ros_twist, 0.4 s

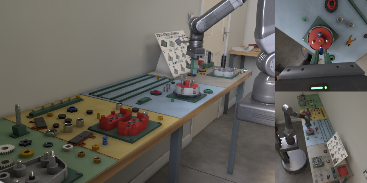R 392 130 979, 0 0 -100, 70 -71 0, 16. Base. Camera -154 1511 1283, 51 -81 -27, -84 -54 3

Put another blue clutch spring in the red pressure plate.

twist: {linear: {x: -0.006, y: -0.002, z: -0.019}, angular: {x: 0.00, y: 0.00, z: 0.00}}
gripper: {position: 0.000}
cmd_vel: {linear: {x: 0.000, y: 0.000}, angular: {z: 0.000}}
